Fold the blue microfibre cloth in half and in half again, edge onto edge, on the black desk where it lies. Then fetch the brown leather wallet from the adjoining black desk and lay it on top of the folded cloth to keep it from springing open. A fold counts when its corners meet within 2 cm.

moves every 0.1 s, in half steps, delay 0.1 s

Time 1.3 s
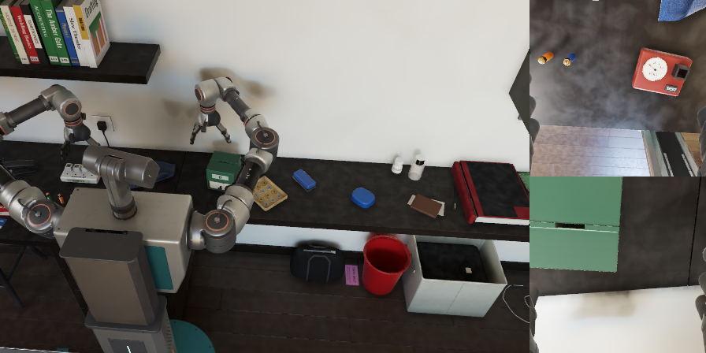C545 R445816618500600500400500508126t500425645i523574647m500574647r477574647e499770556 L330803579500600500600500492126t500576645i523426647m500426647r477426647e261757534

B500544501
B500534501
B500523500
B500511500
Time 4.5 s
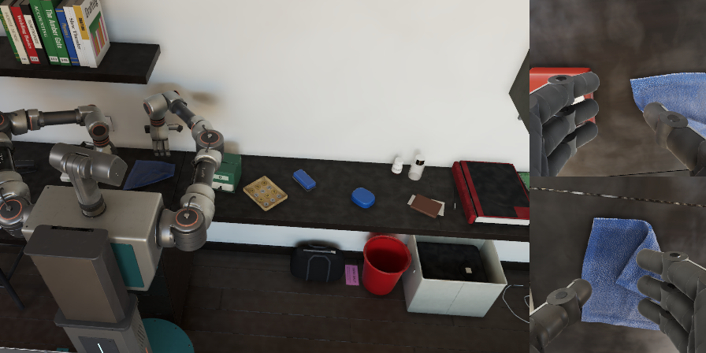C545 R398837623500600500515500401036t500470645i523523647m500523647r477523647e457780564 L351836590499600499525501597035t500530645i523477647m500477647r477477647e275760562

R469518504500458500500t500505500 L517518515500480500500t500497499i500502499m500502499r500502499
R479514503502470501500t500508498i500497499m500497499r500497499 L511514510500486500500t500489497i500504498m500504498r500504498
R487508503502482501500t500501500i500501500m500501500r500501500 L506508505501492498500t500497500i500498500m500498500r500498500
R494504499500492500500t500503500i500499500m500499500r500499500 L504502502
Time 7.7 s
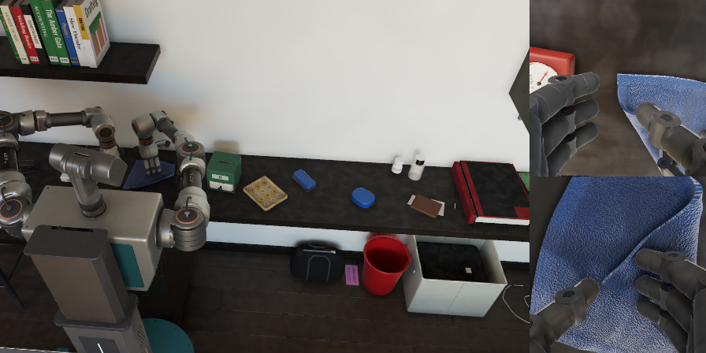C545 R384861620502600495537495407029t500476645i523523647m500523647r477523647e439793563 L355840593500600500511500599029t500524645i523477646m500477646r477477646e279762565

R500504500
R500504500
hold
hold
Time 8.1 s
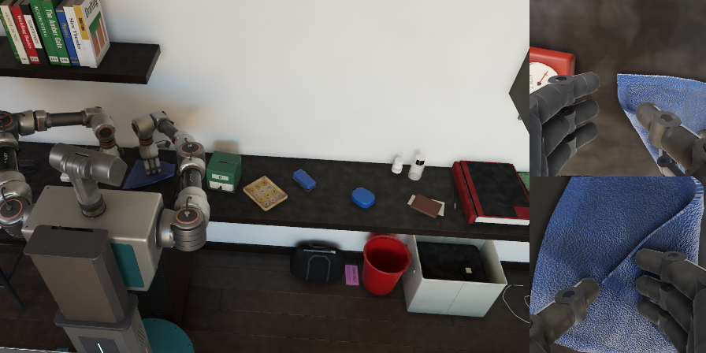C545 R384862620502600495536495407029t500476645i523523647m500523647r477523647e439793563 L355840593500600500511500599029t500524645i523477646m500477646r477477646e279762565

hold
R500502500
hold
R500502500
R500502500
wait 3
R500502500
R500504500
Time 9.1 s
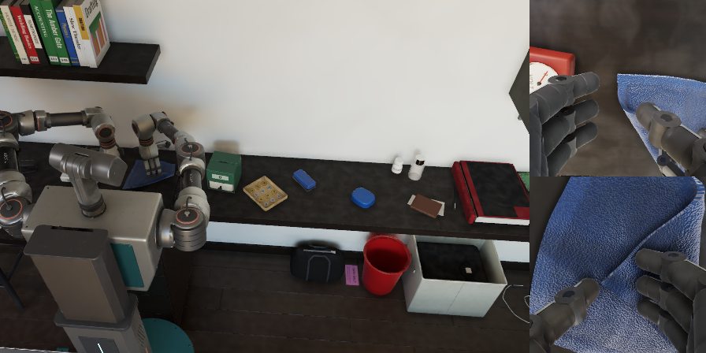C545 R384862620502600495536495407029t500476645i523523647m500523647r477523647e439793563 L355840593500600500511500599029t500524645i523477646m500477646r477477646e279762565

hold
hold
R500504500
hold
hold
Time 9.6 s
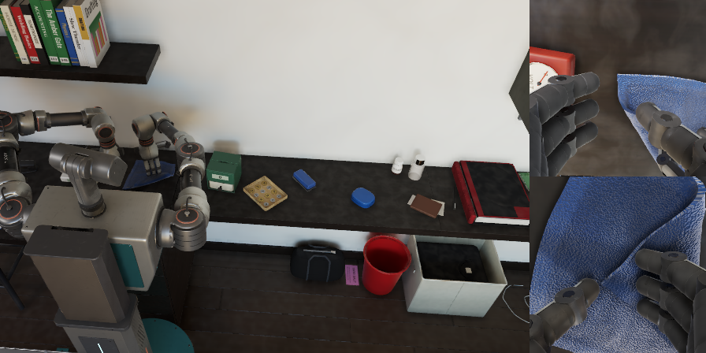C545 R384862620502600495536495407029t500476645i523523647m500523647r477523647e439793563 L355840593500600500511500599029t500524645i523477646m500477646r477477646e279762565

R500502500i500501500m500501500r500501500
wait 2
R500500500t500499500
Rt500503500i500498500m500498500r500498500
R502500496t500505500i500496500m500496500r500496500
R503500495
R503500495t500505500i500496500m500496500r500496500
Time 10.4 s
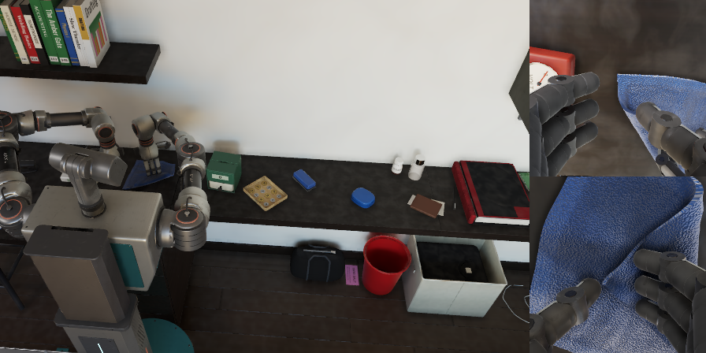C545 R384862620502600495537495407023t500479645i523520646m500520646r477520646e440793563 L355840593500600500511500599029t500524645i523477646m500477646r477477646e279762565

R503500495t500502499i500499500m500499500r500499500
Rt500506498i500497500m500497500r500497500
R501502498t500510496i500496499m500496499r500496499
Rt500510497i500495499m500495499r500495499
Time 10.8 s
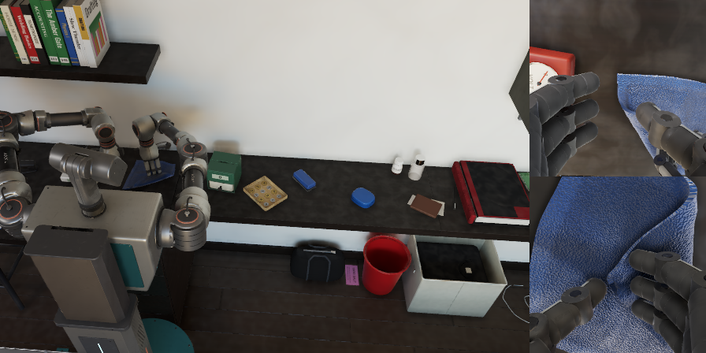C545 R385862619502600495537495407017t500482644i523518646m500517646r477517646e441793563 L355840593500600500511500599029t500524645i523477646m500477646r477477646e279762565

hold
Ri500497499m500497499r500497499
Rt500501500i500498500m500498500r500498500
Rt500499501i500499500m500499500r500499500
hold
Rt500502500i500498500m500498500r500498500
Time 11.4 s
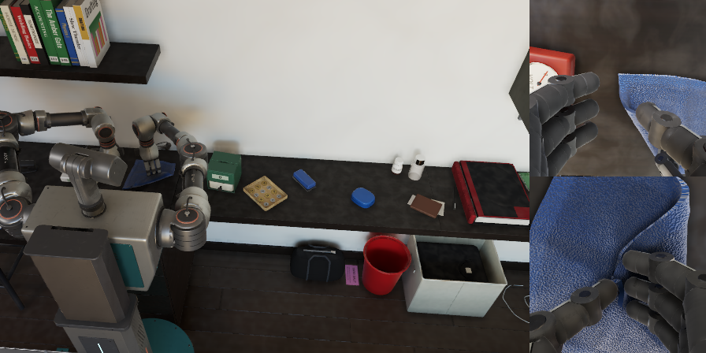C545 R385862619502600495536495407006t500490642i523513645m500513645r477513645e442793563 L355840593500600500511500599029t500524645i523477646m500477646r477477646e279762565

R500500500t500504499i500497500m500497500r500497500
R500494500t500505498m500497499
R502486496i500497499m500497499r500497499
R505476489t500504499i500497499m500497499r500497499
R510468485
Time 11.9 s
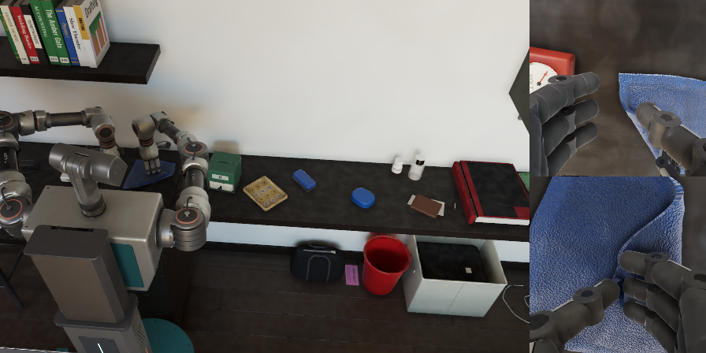C545 R385860618502600495536495407002t500492642i523510645m500512645r477510645e442793563 L355840593500600500511500599029t500524645i523477646m500477646r477477646e279762565

R509472487
R505482489t500504499m500496499
Ri500499500r500499500
Rm500495499
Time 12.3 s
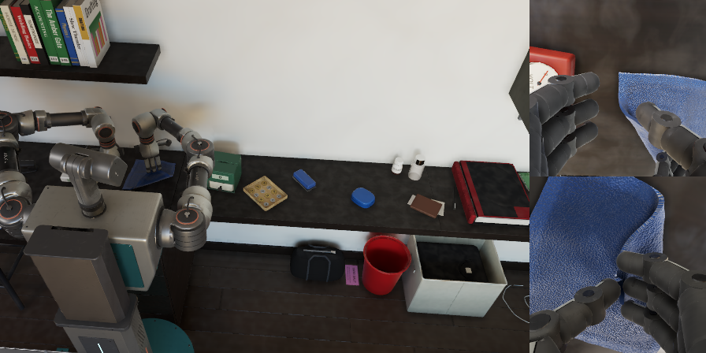C545 R387855615502600496536495407001t500493642i523509645m500512646r477509645e448790564 L355840593500600500511500599029t500524645i523477646m500477646r477477646e279762565

R501500498t500504498i500499500r500499500
Ri500499500r500499500
R500500500t500505498
Ri500499500r500499500
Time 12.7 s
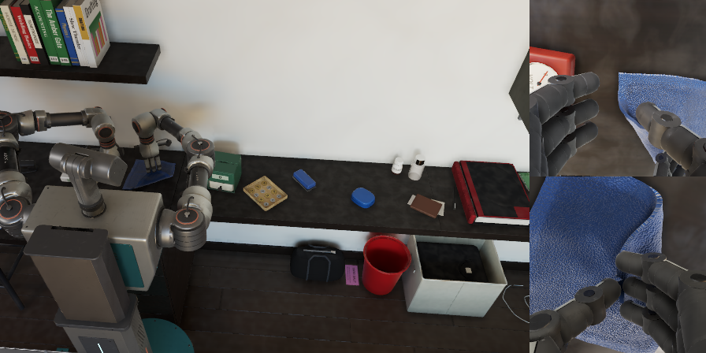C545 R387855615502600495536495407001t500493642i523508645m500512646r477507645e448790564 L355840593500600500511500599029t500524645i523477646m500477646r477477646e279762565

hold
Ri500499500m500494498r500499500
hold
Ri500499500
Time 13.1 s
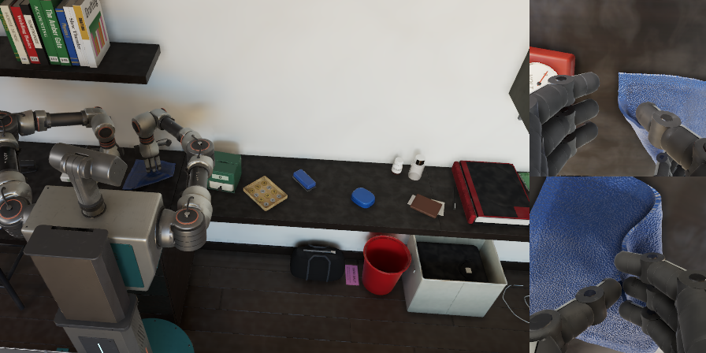C545 R387855615502600495536495407001t500494642i523506645m500512646r477506645e448790564 L355840593500600500511500599029t500524645i523477646m500477646r477477646e279762565

Rt500505498
hold
R503498495
R506496487r500499500
R514494476m500493498
R521492462
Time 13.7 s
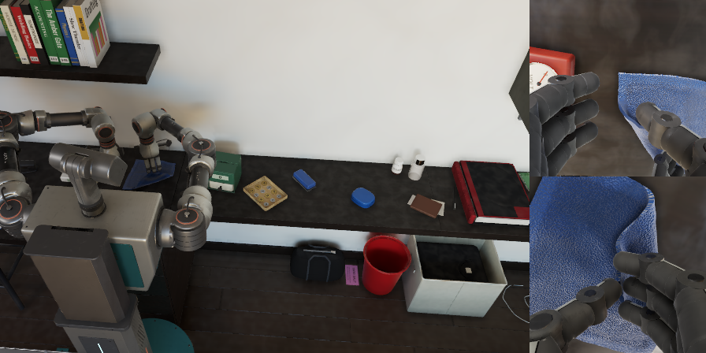C545 R387855614502600495537495407000t500494642i523506645m500512646r477506645e450790564 L355840593500600500511500599029t500524645i523477646m500477646r477477646e279762565

R526494453i500499500
R529502447504496502500
R529512447504494504500
R528520449504494504500
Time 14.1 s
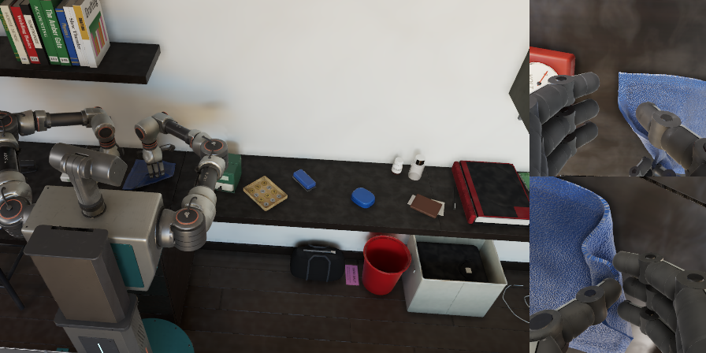C545 R392854604502600497538497407000t500494643i523506645m500512646r477506644e462789563 L355840593500600500511500599029t500524645i523477646m500477646r477477646e279762565

R522522460
R514522471500498500500
R508516484
R504510491
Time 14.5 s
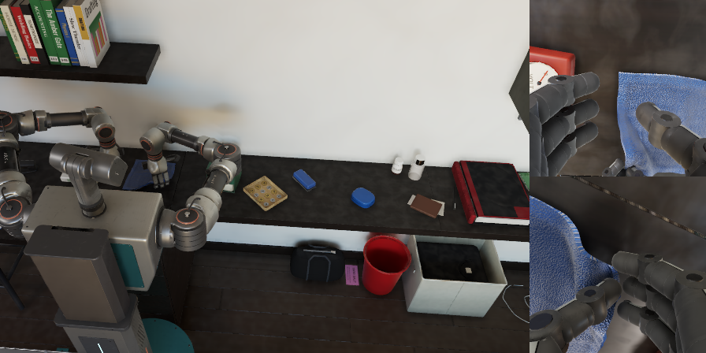C545 R397858595500600500541500409000t500494643i523505645m500512646r477506644e472792560 L355840593500600500511500599029t500524645i523477646m500477646r477477646e279762565

R503504495t500501499i500503501m500496499r500503501
R503498495t500492502i500510502m500504500r500510502
R502496496t500483502i500516502m500510500r500516502
R502496496t500482502i500515501m500511500r500515501
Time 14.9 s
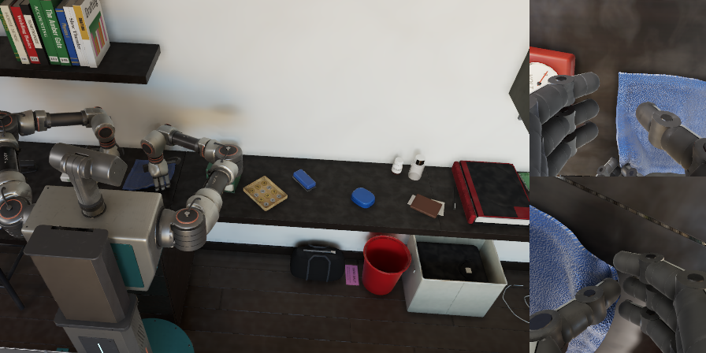C545 R398859593500600500541500409004t500491643i523510646m500513646r477510646e474792560 L355840593500600500511500599029t500524645i523477646m500477646r477477646e279762565

R502496496
R502494496t500493500i500505500r500505500
R502494496t500497500
R502496496
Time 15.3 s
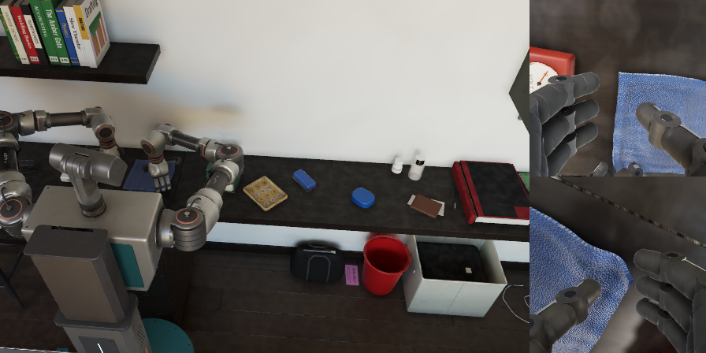C545 R399858593500600500541500409028t500476645i523522646m500522647r477522646e474792560 L355840593500600500511500599029t500524645i523477646m500477646r477477646e279762565

R502498496
hold
hold
R501500503500504500500 L502504501
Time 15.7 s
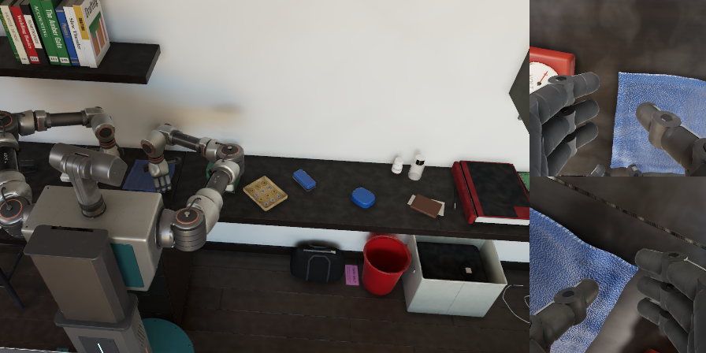C545 R399858592500600500541500409030t500475645i523523646m500523647r477523646e475792560 L355840593500600500511500599029t500524645i523477646m500477646r477477646e279762565

R500500500500510500500 L504510502
R500502500500518500500 L506520505
R500502500500524500500 L509528509500502500500
R501502498500530500500 L513538511
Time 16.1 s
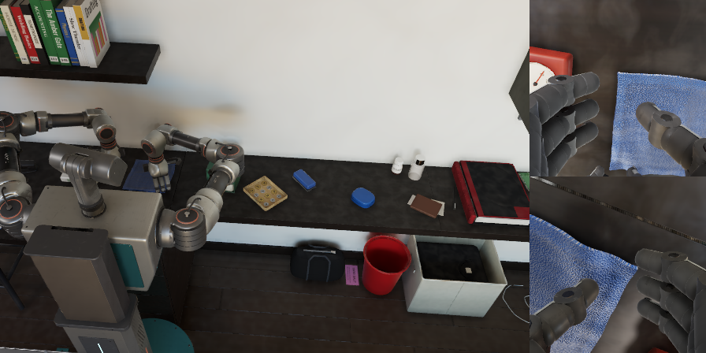C545 R399858592500600500534500406030t500475645i523523646m500523647r477523646e475792560 L356842594500600500511500599029t500524645i523477646m500477646r477477646e280764565

R499502497500536500500 L513546511502504501500
R499502497500538500500 L511552510
R500504500500536500500 L510552507
R500506500500534500500 L506546505500500500500
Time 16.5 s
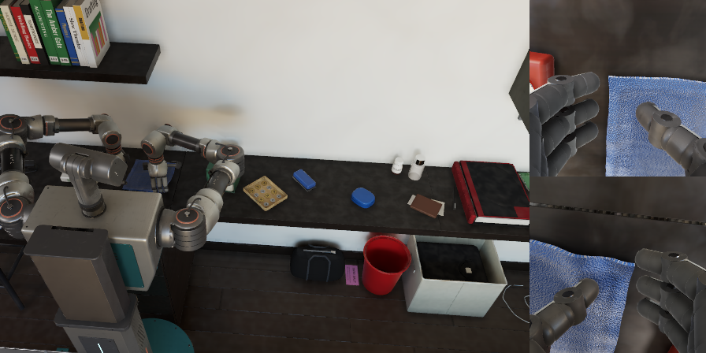C545 R399858592500600500508500400030t500475645i523523646m500523647r477523646e475792560 L358852596500600500513500599029t500524645i523477646m500477646r477477646e284769568

R499506497500532500500 L503536504
R499512497500520500500 L502528501
R501516498 L501522498
R500514500 L500514500
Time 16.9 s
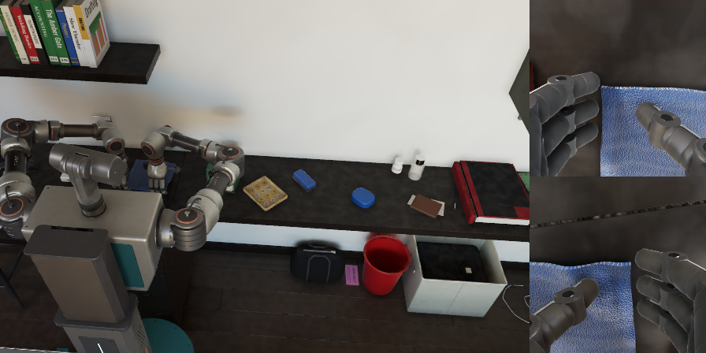C545 R399860591500600500486500401030t500475645i523523646m500523647r477523646e475794559 L359860597499600500513500599029t500524645i523477646m500477646r477477646e286774569

R500508500 L500508500
R500504500 L500504500
hold
hold
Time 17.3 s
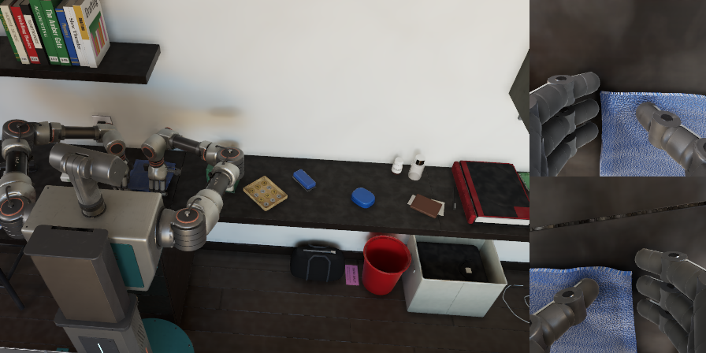C545 R399862591500600500486500401030t500475645i523523646m500523647r477523646e475795559 L359862597500600500513500599029t500524645i523477646m500477646r477477646e287775569

hold
L500502500
R500502500
L500502500
R500502500 L500504500
hold
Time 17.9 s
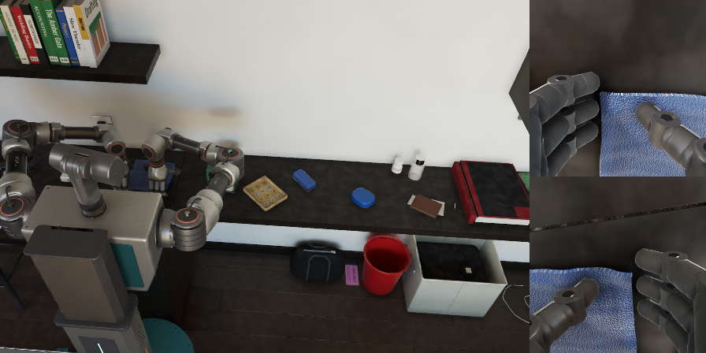C545 R399863591500600500486500401030t500475645i523523646m500523647r477523646e475795559 L359863597500600500513500599029t500524645i523477646m500477646r477477646e287775569

hold
hold
Lt500501500
R500502500 L500504500
Lt500501501
R500502500 L500504500
hold
Lt500502501
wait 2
R500502500
L500506500
hold
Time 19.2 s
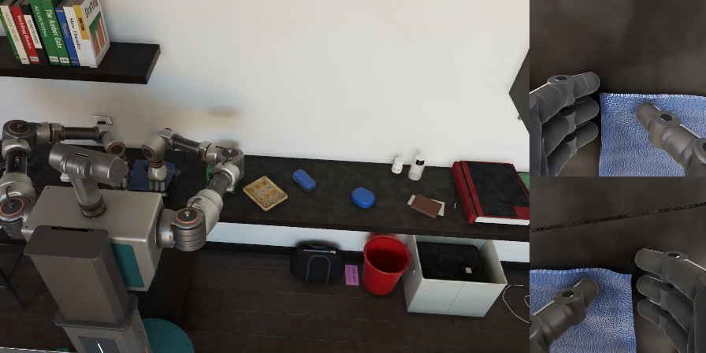C545 R399863591500600500486500401030t500475645i523523646m500523647r477523646e475795559 L359863597500600501513499599029t500524645i523477646m500477646r477477646e287776569

R501504503t500501500 Lt500503501
Rt500505500i500496500m500495500r500496500 Lt500496500i500505500m500505500r500505500
R500502500 Lt500495500
Ri500495500m500495500r500496500
Rt500505500i500495500m500495500r500496500 Lt500495500i500505500m500505500r500505500
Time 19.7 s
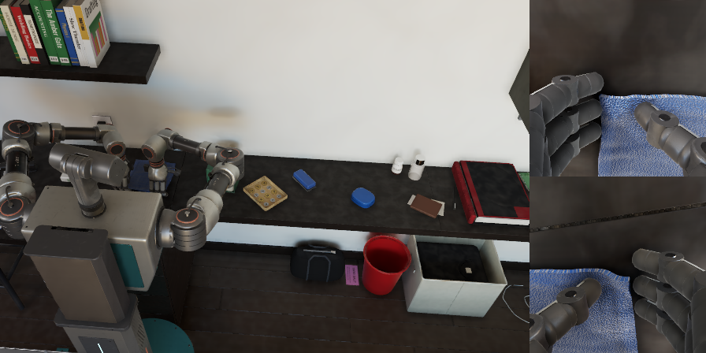C545 R399863591500600500486500401024t500478645i523520646m500519647r477520646e475795559 L359863597500600501513499599024t500522645i523481647m500480647r477480647e287776569

R500504500i500495500m500495500r500496500 Lt500495500i500505500m500505500r500505500
Rt500505500i500495500m500495500r500496500 L498504499t500495500i500505500m500505500r500505500
Rt500505500i500495500m500495500r500495500 Lt500495500i500505500m500505500r500505500
Ri500495500m500495500 Lt500495500i500505500m500505500r500505500
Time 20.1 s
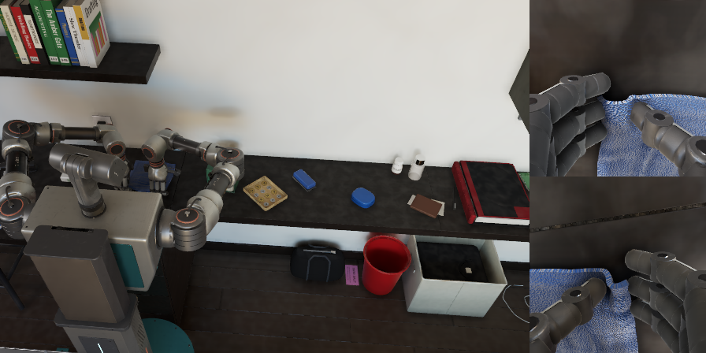C545 R399863591500600500486500401015t500482645i523514646m500514647r477516646e475795559 L359863597500600501513499599014t500518645i523486647m500485647r477485647e287776569

Rt500505500i500495500m500495500r500495500 L499506497t500495500i500505500m500505500r500505500
Ri500495500m500495500r500495500 Lt500495500i500505500m500505500r500505500
Rt500505500i500495500m500494500r500495500 Lt500501500i500505500m500506500r500505500
Rt500505500i500495500m500494500r500495500 L498504499t500501500i500505500m500507499r500505500
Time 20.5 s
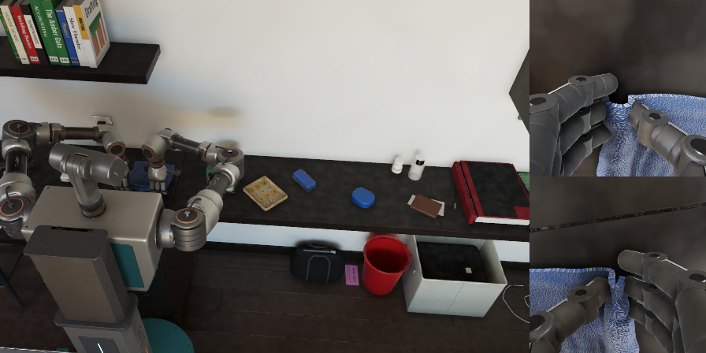C545 R399863591500600500486500401006t500486645i523509647m500510647r477511647e475795559 L359863597500600501513499599009t500515645i523491647m500488648r477491647e287776569

Rt500502500i500495500m500493499r500495500 Li500505500m500508499r500506500
R500506500t500500499i500495500m500492499r500495500 L500506500i500505500m500509499r500506500
Ri500495500r500495500 Li500505500r500506500
Ri500496500m500497499r500495500 L499506502t500498500i500501500m500505498r500501499
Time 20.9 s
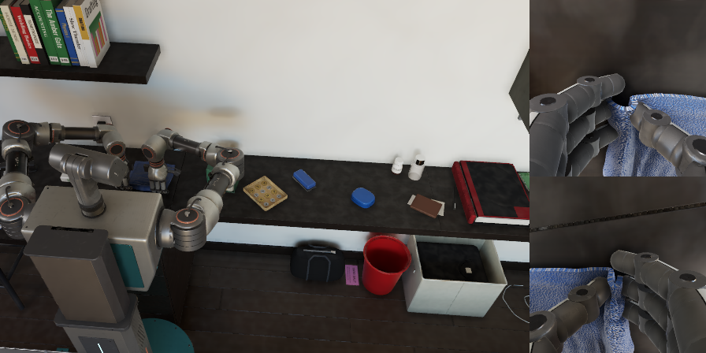C545 R399863591500600500486500401004t500485645i523504647m500507648r477506647e475795559 L359863596500600501513499599007t500517645i523496647m500491649r477496647e287776569

R501504503i500499500m500496498r500499500 Lt500493498i500503499m500506497r500503498
Rt500507498i500498499m500493497r500498499 Lt500488496i500505497m500507496r500505497
Rt500511496i500496497m500491496r500496497 Lt500486495i500506497m500509496r500507497
Rt500514495i500495497m500489496r500495497
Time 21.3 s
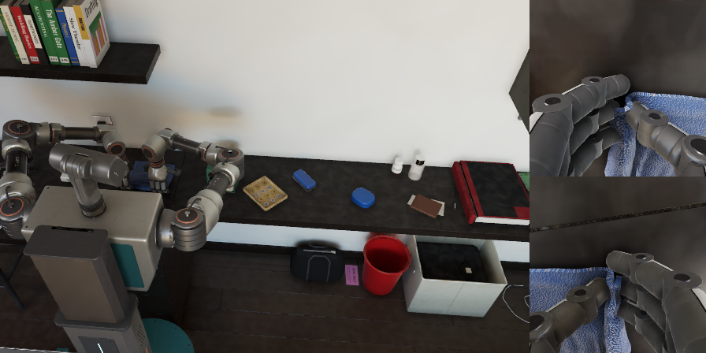C545 R399863591500600500486500401003t500485645i523501646m500506648r477503647e475795559 L359863597500600501513499599002t500514644i523501645m500494648r477500646e287776569

R500504500
hold
Rm500489495
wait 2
R501498503 L499498502
R502492505 L500492504
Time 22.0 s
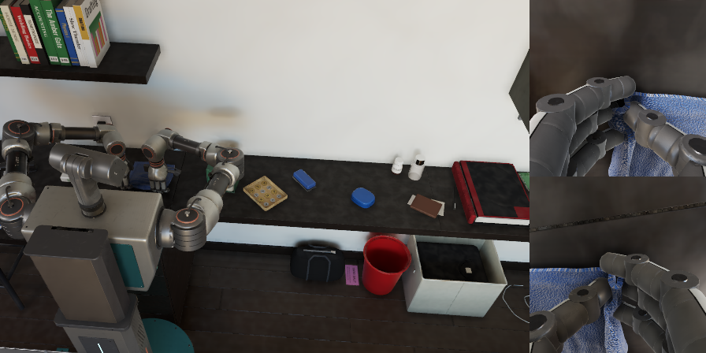C545 R399863591500600500486500401002t500487645i523496644m500507648r477500645e475795559 L359863597500600501513499599001t500513644i523504644m500493648r477502645e287776569

R502478510m500488495 L501480512t500489495
R503466517 L502466519m500511496
R504456527 L504456529t500489495i500501500
R504456536 L505454538
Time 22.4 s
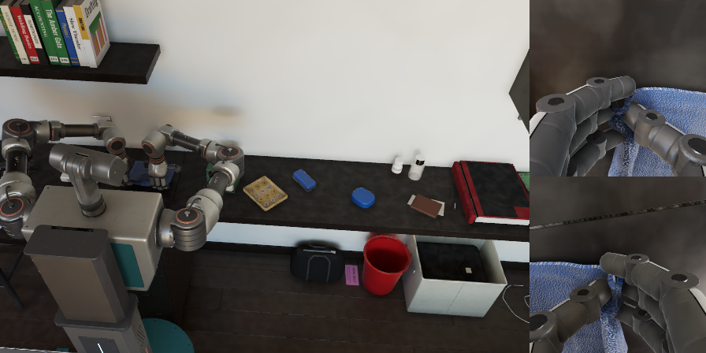C545 R399859594500600500486500401002t500487645i523496644m500507648r477500645e475793560 L360859599500600500514500599001t500512644i523504644m500493648r477502645e287774569

R507468548 L506466550m500511495
R507482557 L508482555
R507498553 L507498553
R506508541 L505508543500502500500
